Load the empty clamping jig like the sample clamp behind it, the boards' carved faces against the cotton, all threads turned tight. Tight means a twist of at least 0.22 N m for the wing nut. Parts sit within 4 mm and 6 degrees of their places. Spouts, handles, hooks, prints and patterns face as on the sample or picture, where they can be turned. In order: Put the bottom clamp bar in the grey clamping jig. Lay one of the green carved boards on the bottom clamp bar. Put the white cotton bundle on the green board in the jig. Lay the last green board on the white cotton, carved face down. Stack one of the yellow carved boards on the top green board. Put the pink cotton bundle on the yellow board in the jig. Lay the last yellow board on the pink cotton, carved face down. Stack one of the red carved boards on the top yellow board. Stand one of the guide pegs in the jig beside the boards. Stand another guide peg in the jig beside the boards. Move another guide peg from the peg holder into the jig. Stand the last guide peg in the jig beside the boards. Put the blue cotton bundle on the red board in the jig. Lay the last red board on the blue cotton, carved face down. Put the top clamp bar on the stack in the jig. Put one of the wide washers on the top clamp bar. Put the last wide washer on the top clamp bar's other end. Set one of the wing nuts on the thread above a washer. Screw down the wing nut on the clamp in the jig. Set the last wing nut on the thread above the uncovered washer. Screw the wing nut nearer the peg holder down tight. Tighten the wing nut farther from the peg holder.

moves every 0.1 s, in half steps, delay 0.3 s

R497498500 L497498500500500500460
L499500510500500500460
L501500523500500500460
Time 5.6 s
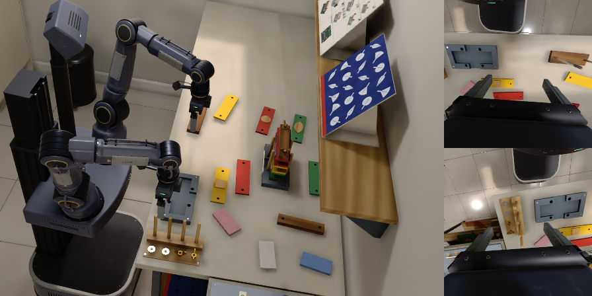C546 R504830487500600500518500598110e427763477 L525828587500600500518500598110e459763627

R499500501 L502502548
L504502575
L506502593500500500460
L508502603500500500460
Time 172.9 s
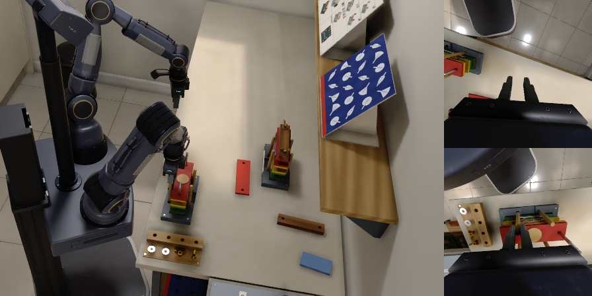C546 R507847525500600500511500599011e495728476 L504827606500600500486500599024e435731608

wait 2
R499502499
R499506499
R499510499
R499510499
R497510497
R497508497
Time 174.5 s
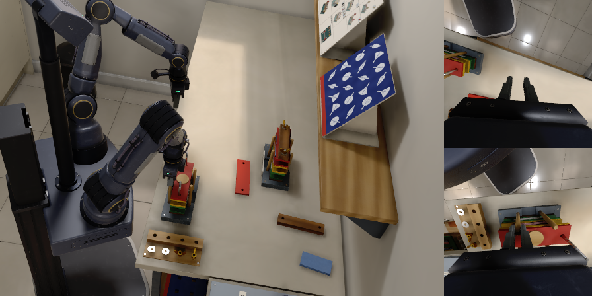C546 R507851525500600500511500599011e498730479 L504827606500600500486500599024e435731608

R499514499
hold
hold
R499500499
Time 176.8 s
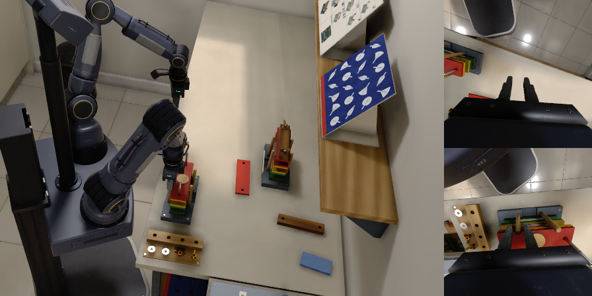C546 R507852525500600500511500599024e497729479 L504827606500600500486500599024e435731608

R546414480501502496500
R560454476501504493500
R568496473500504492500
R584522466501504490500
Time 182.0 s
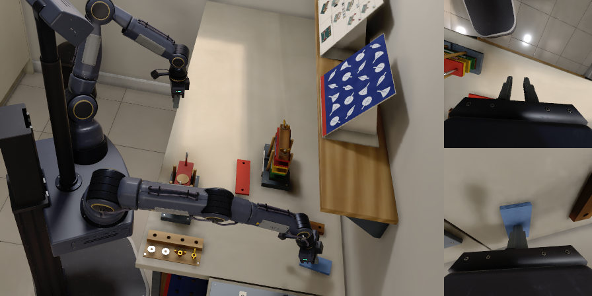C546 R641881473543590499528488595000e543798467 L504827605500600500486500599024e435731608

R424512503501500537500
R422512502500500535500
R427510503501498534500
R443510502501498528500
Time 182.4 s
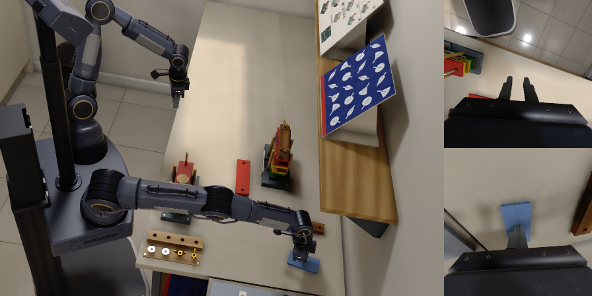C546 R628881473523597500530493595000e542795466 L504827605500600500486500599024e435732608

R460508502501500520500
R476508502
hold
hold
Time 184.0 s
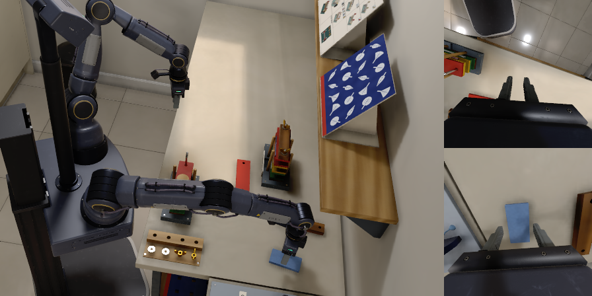C546 R614874474500600500530500596072e541787465 L504827605500600500486500599024e435731608

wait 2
R497508500e503514494
R496520502
R497534500
R497538500
R497534500
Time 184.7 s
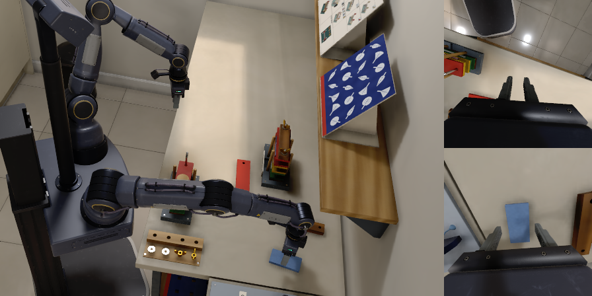C546 R614875474500600500529500596072e541789464 L504827605500600500486500599024e435731608

R496526502
R496514502
hold
hold
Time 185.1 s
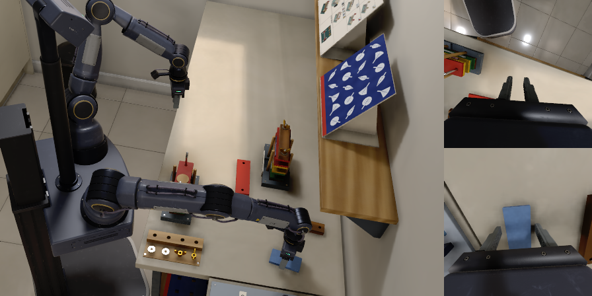C546 R613883474500600500530500596072e542793465 L504827605500600500486500599024e435731608

R497498500500500500478
hold
hold
hold
hold
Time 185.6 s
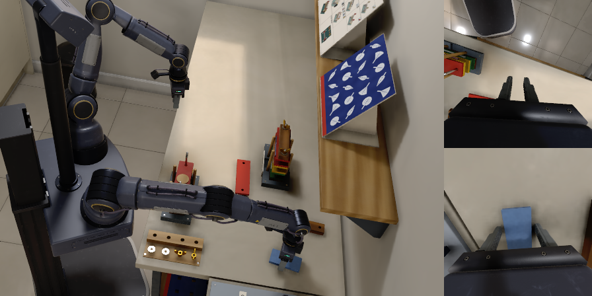C546 R613884474500600500530500596072e542794465 L504827605500600500486500599024e435731608

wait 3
R496482502
R489466506500496500500
R470454518501484499500
R447454530500472500500
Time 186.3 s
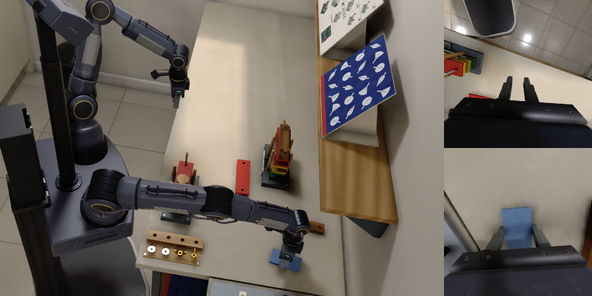C546 R613884474500600500530500596056e542793465 L504827605500600500486500599024e435731608

R431452539500466500500
R424452544500462500500
R425454542500462500500
R422454545501460501500
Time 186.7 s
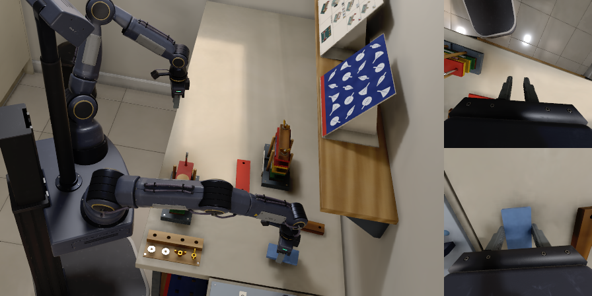C546 R606875479500600500516500599056e538777462 L504827605500600500486500599024e435731608

R424456544500462503500
R422454545499462501500
R424454544500462500500
R424456544500462500500
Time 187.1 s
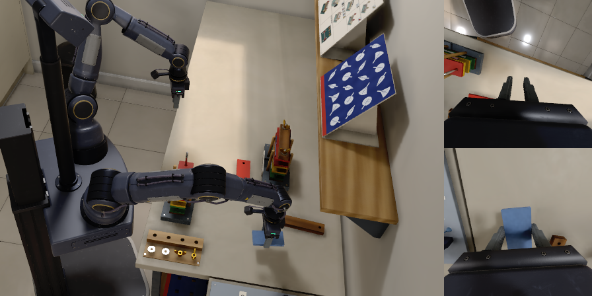C546 R591866488500600500489500599056e530762461 L504827605500600500486500599024e435732608

R424456544501460501500e464458494
R427456544500462500500e467462494
R424454544500462500500
R424454544499462501500
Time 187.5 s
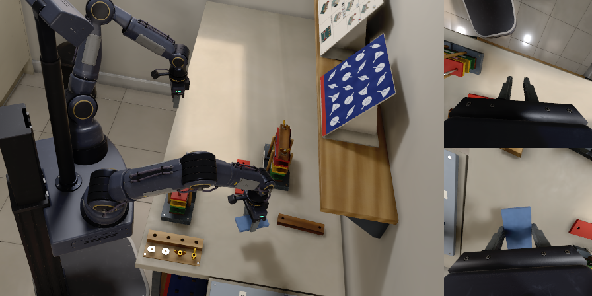C546 R575857497501600500463500593056e522751461 L504827605500600500486500599024e435732608

R424456544499462501500
R424456544500460500500
R425456542501462501500
R425454542501462501500
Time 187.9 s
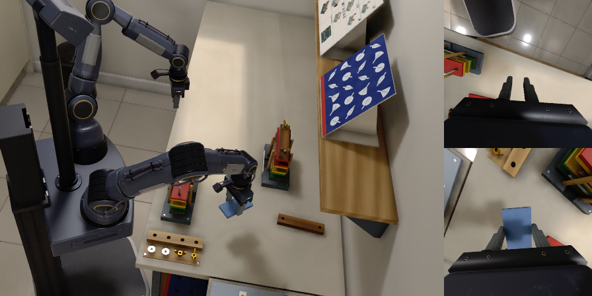C546 R560848506500600500438500579056e514743461 L504827605500600500486500599024e435731608

R425456542500462500500
R427456544500462500500
R425452545499462501500
R425450542499462501500
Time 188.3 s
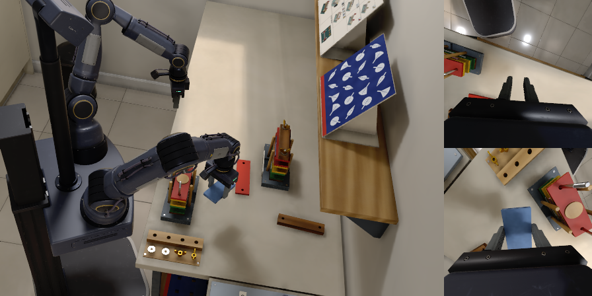C546 R545839515500600500419500559056e507737461 L504827605500600500486500599024e435731608

R431452539500464500500
R438462535501468501500
R445502530501472501500
R450546527500476500500
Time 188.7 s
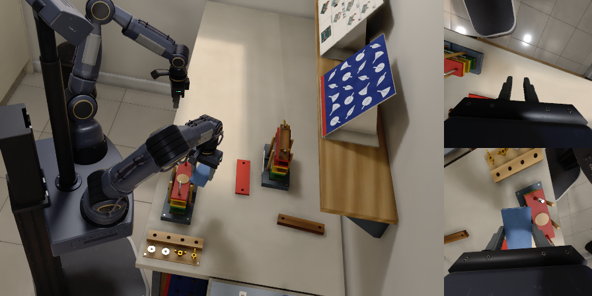C546 R530829524501600499406501534056e501732462 L504827606500600500486500599024e435731608

R464580521500482500500
R476588514500488500500e554532539
R486576506
R494548500
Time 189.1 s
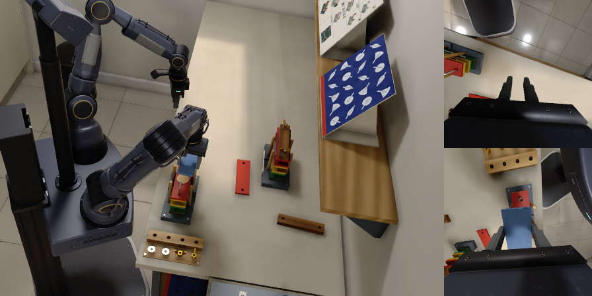C546 R519833531501600499401501516056e504734467 L504827606500600500486500599024e435731608

R499522499
hold
hold
R499498499
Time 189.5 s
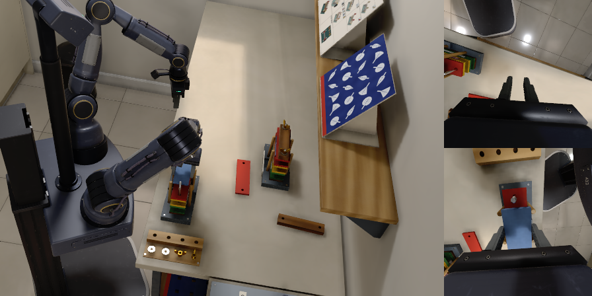C546 R517847532500600499401500512056e511738472 L504827606500600500486500599024e435731608

hold
hold
hold
R500500497
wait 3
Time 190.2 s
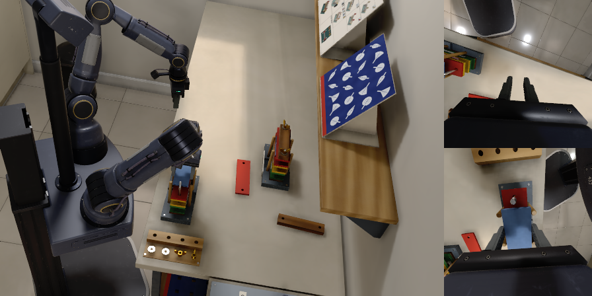C546 R517847532500600500401501512056e511738472 L504827606500600500486500599024e435732608

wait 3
R499506499
R499514499500498500500
R499520499
R499520499
R499518499
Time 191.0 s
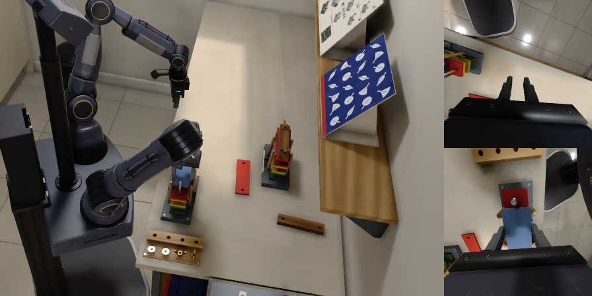C546 R517849532500600499401500511056e512739473 L504827606500600500486500599024e435732608

R497512500
hold
R499500499
hold
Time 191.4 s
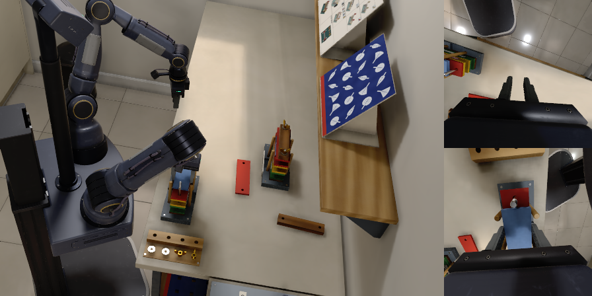C546 R517852532500600499401500511056e514741475 L504827606500600500486500599024e435732608

hold
R499500499500500500512
hold
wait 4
R499492499
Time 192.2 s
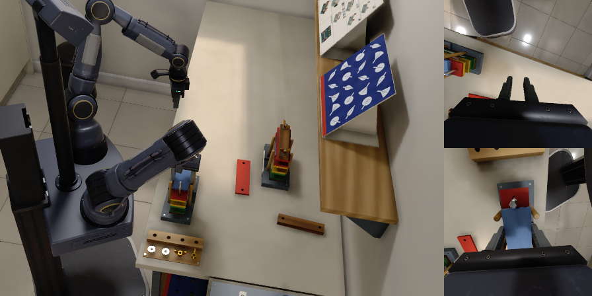C546 R517853532500600500401500511058e514741475 L504827606500600500486500599024e435732608

R499478499
R503464500
R507456504
R527464515501500501504
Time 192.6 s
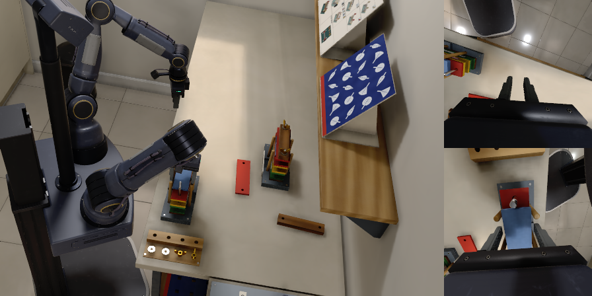C546 R517852532500600499401500511068e513740474 L504827606500600500486500599024e435732608

R555480529
R577496541500498500500
R587500548
R591502549
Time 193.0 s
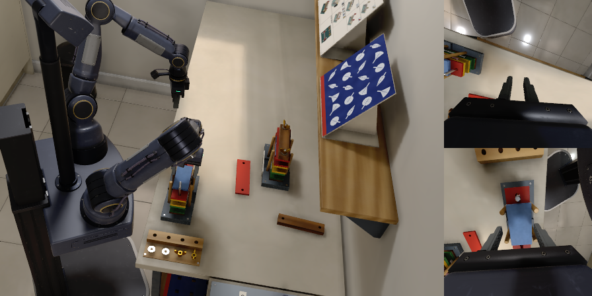C546 R521844534500600500401500511070e513740472 L504827605500600500486500599024e435732608

R591506549500498500500e548550536
R590522548e550560541
R584540545501498499500
R578554542501498499500
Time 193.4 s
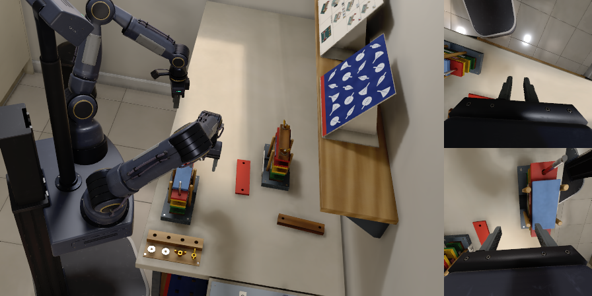C546 R539845544500600500400500510072e522748480 L504827606500600500486500599024e435731608

R575560542
R574562541501498499500
R577562541
R574560541501496499500
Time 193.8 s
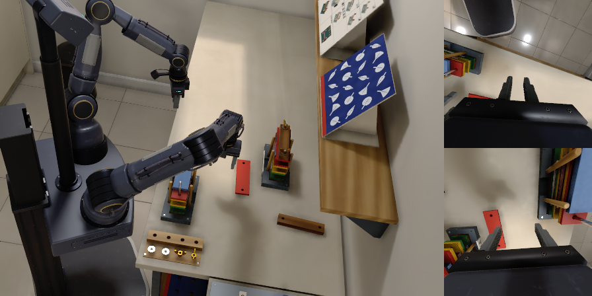C546 R557853553499600500400499508072e531762490 L504827606500600500486500599024e435732608

R569558540
R555552529
R533542517
R512526508
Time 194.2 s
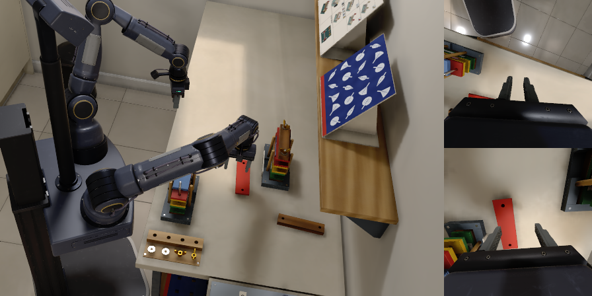C546 R572866562499600500400499506072e536780502 L504827606500600500486500599024e435731608

hold
hold
R499498499
hold
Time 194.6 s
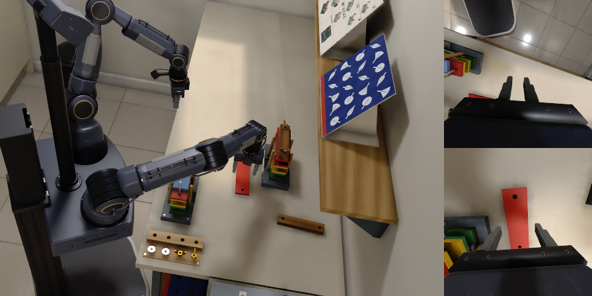C546 R579874566499600500400499506072e536787506 L504827606500600500486500599024e435731608

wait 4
R499508499
R499520499
R500534497
R500538497
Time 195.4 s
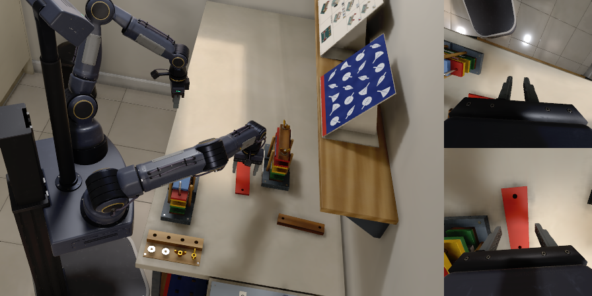C546 R579874566499600500400499506072e536787506 L504827606500600500486500599024e435731608

R500534497500500497500
R499526499
R499514499
hold
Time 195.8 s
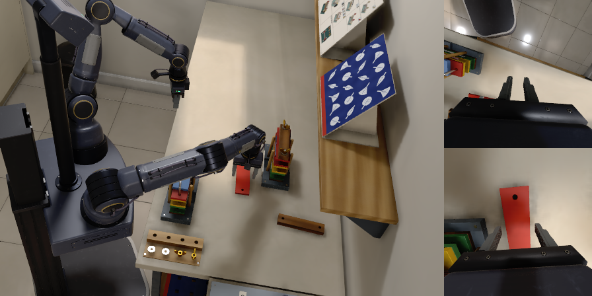C546 R579881565499600500400499506072e537792507 L504827606500600500486500599024e435731608

hold
R497498497500500500468
hold
hold
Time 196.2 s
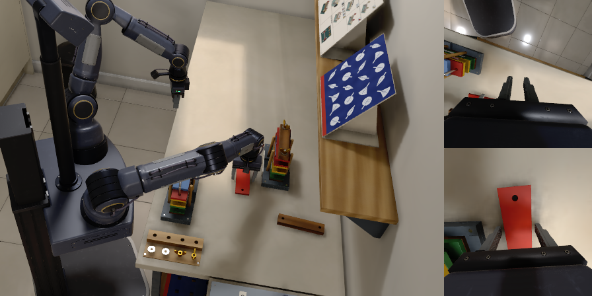C546 R579884565500600500400500506072e537793508 L504827606500600500486500599024e435731608

hold
hold
hold
hold
hold
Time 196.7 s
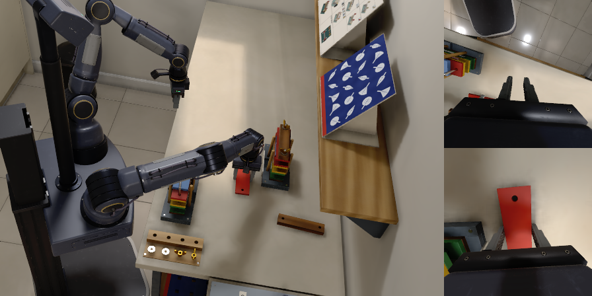C546 R579884565500600500400500506055e537793507 L504827606500600500486500599024e435731608

R496484499
R491468495e502482486
R473446485
R451434474500502500500
R435426464
R429428459
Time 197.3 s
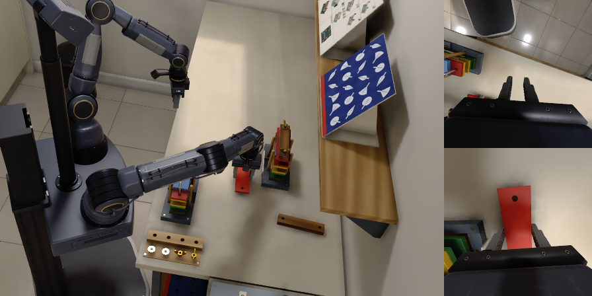C546 R577879564500600500400500506055e537788504 L504827606500600500486500599024e435731608

R426428459500502503500
R425428460
R425426460499502501500
R423426459500502500500
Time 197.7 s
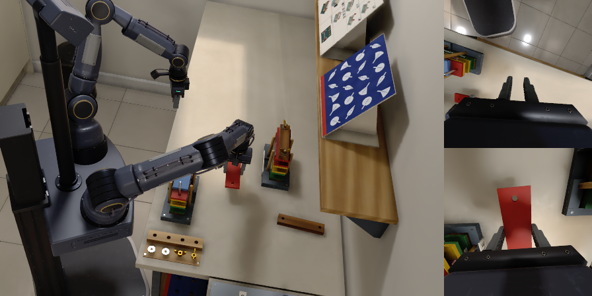C546 R563864557501600500400501507055e533768494 L504827606500600500486500599024e435731608

R423426459500502500500e460434449
R425428460
R425426460499502501500
R425428460
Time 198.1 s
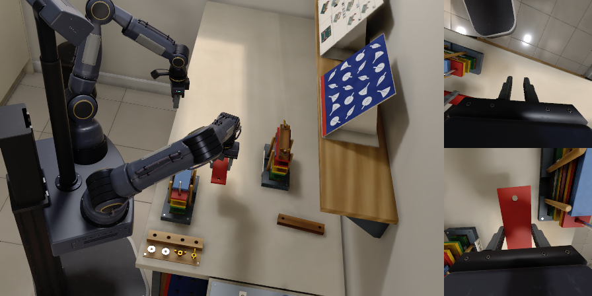C546 R548849549501600501400501509055e525753484 L504827606500600500486500599024e435731608

R421436459500502503500
R418448456
R419466455500502500500
R426484459500502500500
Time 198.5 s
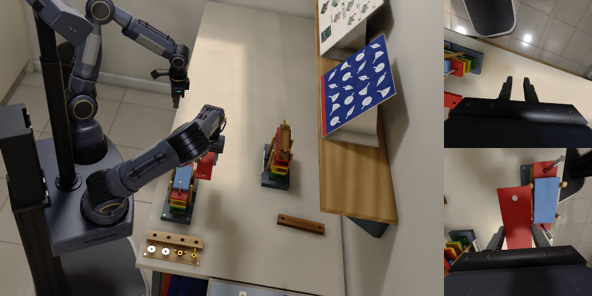C546 R533835541501600500400501510055e514740473 L504827606500600500486500599024e435731608

R448504474
R470518486
R488522495
R497518497
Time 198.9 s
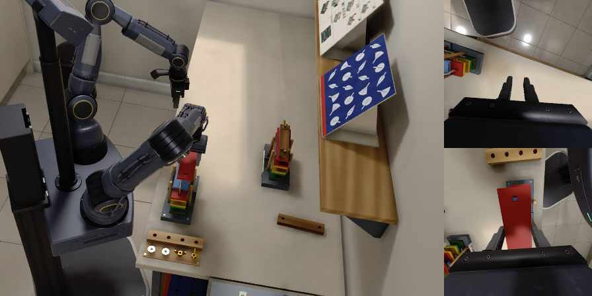C546 R518831533501600501401501511055e504734466 L504827605500600500486500599024e435732608

R499508499500502500500
hold
hold
hold
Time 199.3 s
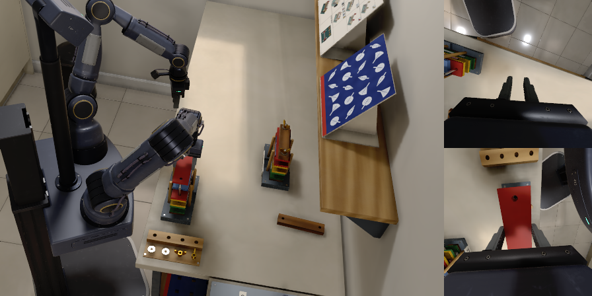C546 R517835532500600500401500511055e505734467 L504827606500600500486500599024e435732608

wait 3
R499502499
R499506499
R499510499
R499512499
R497512500
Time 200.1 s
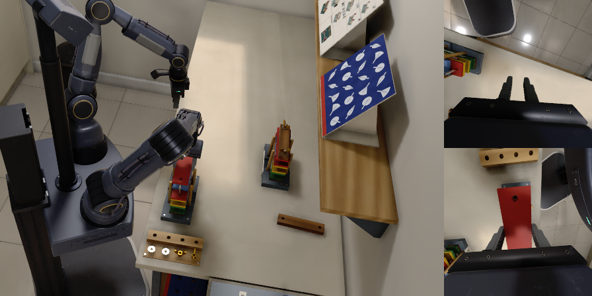C546 R517836532500600500401500512055e505734468 L504827606500600500486500599024e435731608

R496508499
R499502499
hold
hold
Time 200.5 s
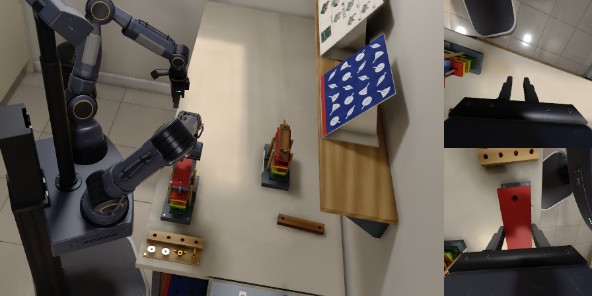C546 R517838533500600500401500512055e506735469 L504827606500600500486500599024e435731608

hold
R499514499
R499530499
R497544500
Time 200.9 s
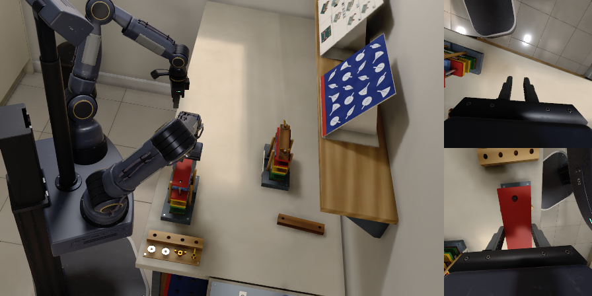C546 R517838532500600500401500512055e506735469 L504827606500600500486500599024e435731608

R496548499e532522519
R497538497e526518513
R499522499
R499508499
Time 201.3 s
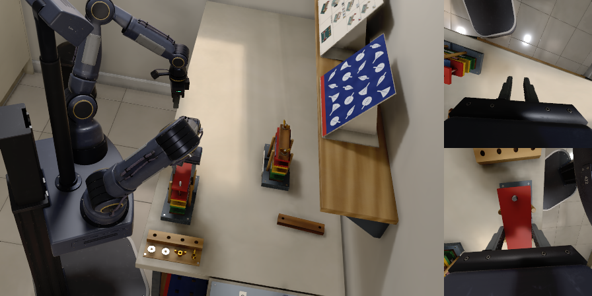C546 R517847533500600500401500512055e511738472 L504827606500600500486500599024e435731608

hold
hold
R499500499500498500512
hold
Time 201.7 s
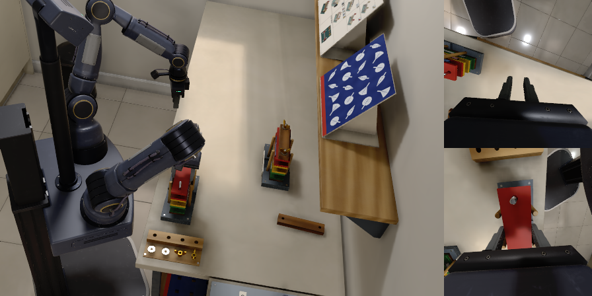C546 R517850532500600500401500512055e513739473 L504827606500600500486500599024e435731608

R499500499500500500500
hold
hold
hold
R499496499
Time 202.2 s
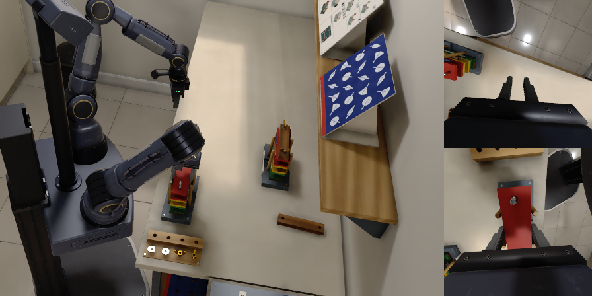C546 R517850532500600500401500511066e513740473 L504827606500600500486500599024e435731608

R499482499
R500466497500500500489
R502448483500508500500
R504438466500516500500
R511432442500526500500
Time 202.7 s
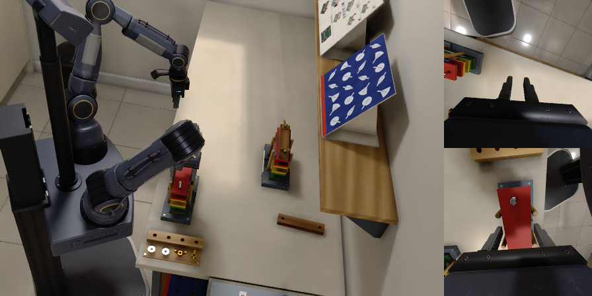C546 R517848532500600500401500511067e511738472 L504827606500600500486500599024e435731608

R513438425500534500500
R515462416500538500500
R517484414500540500500
R517498417500540500500
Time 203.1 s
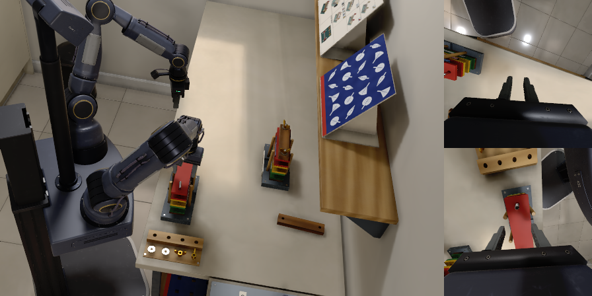C546 R519835524501600500403500525056e498731460 L504827606500600500486500599024e435731608

R515502416499540501500
R517506414499540501500
R515512416500538500500
R515514413499538499500
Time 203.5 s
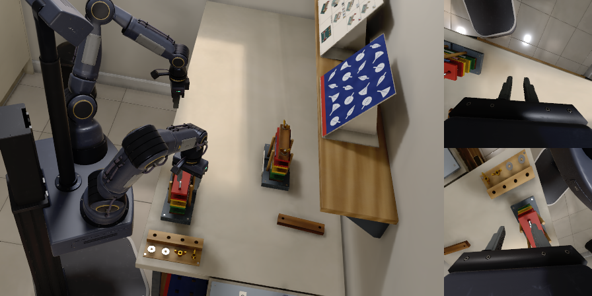C546 R522832507501600501414500551056e485728452 L504827606500600500486500599024e435731608

R515514416499538499500
R515514416500540500500
R515516416500540500500
R515516416499540499500
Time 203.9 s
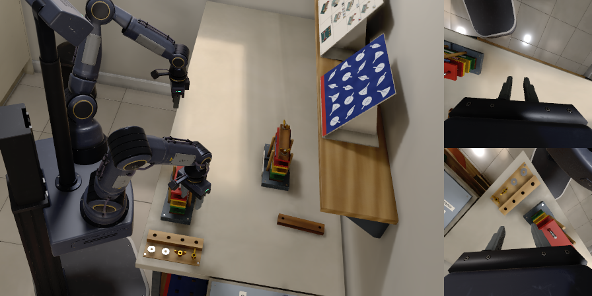C546 R526834489500600500431500573056e478727450 L504827605500600500486500599024e435731608

R515514419499538499500
R515514416500538500500
R517514414500538500500
R517516414499540501500
